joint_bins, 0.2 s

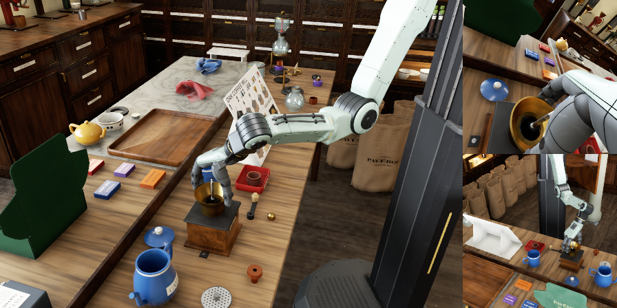R joints -24 19 84 -36 -91 71, 639 123 167, 1 1 -100, 62 -78 0, 98, tips 18 -3 148, 31 115 150, 8 114 150, -14 52 67. Torso joints 837. Base. Camera 697 994 817, -11 -85 -52, -99 13 0

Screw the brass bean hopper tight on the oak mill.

125 148 97 124 99 186 184 128 128 128 128 128 128 128 128 128 128 128 128 128 128 128 128
